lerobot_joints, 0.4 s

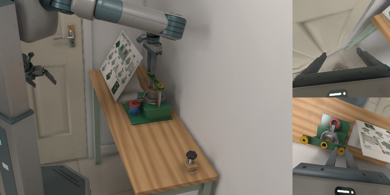R joints 70 57 -95 107 73 -73 80, 535 -348 208, 0 0 -100, 46 89 0, 30. L joints -32 28 -23 114 -18 -48 -101, 317 284 -12, 58 6 -81, 47 -84 27, 128. Torso joints 931. Base. Camera -864 -1281 1059, 71 48 -52, 59 -81 5
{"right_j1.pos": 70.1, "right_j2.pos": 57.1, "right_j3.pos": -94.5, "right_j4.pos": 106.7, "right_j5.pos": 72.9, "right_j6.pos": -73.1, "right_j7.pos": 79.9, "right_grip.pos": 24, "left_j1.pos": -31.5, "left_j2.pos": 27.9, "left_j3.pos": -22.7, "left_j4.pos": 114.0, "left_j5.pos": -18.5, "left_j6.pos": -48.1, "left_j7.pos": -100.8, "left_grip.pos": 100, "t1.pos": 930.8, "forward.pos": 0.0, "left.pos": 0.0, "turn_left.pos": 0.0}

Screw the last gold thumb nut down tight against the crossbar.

{"right_j1.pos": 66.4, "right_j2.pos": 57.2, "right_j3.pos": -89.3, "right_j4.pos": 106.9, "right_j5.pos": 71.8, "right_j6.pos": -75.5, "right_j7.pos": 139.5, "right_grip.pos": 16, "left_j1.pos": -31.6, "left_j2.pos": 27.9, "left_j3.pos": -22.7, "left_j4.pos": 114.2, "left_j5.pos": -18.4, "left_j6.pos": -48.2, "left_j7.pos": -100.8, "left_grip.pos": 100, "t1.pos": 929.9, "forward.pos": 0.0, "left.pos": 0.1, "turn_left.pos": 0.0}
